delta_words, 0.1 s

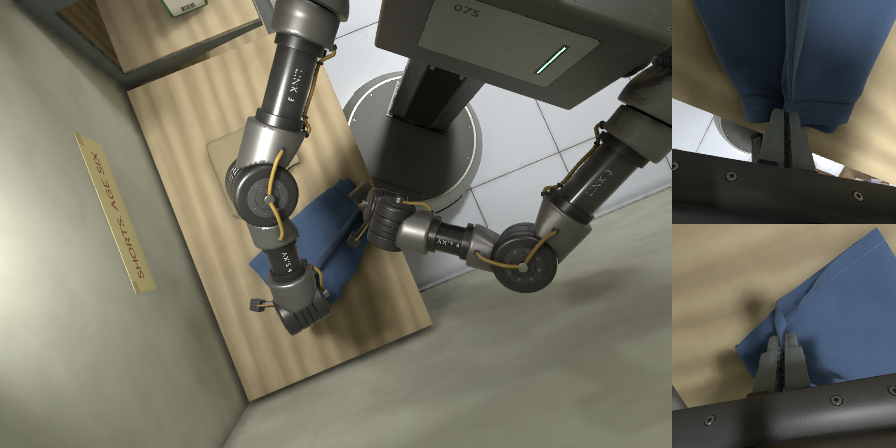R -94 1169 -94, -13 99 -3, -30 -1 95, 4. L 71 1179 125, -14 98 13, -66 -19 73, 3. Base. Camera 1226, 0 100 7, 100 0 0

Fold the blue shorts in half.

R right 5 down 13 near 7 cw 1 open 1 L right 4 down 8 near 4 tipright 1 open 2 B500500500
